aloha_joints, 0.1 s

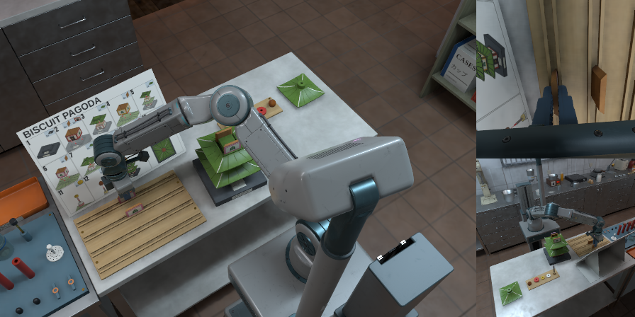R joints -3 61 60 84 -56 67 -18, 530 360 34, 0 0 -100, -100 -1 0, 7. Torso joints 484. Base. Camera -240 425 1195, 49 -30 -82, -53 -85 -1
[-0.059, 1.069, 1.049, 1.465, -0.971, 1.175, -0.317, 0.06, 0.484, 0.000, 0.000, 0.000]

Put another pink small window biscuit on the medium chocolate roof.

[-0.051, 1.045, 1.058, 1.470, -0.952, 1.188, -0.308, 0.07, 0.484, 0.000, 0.000, 0.000]
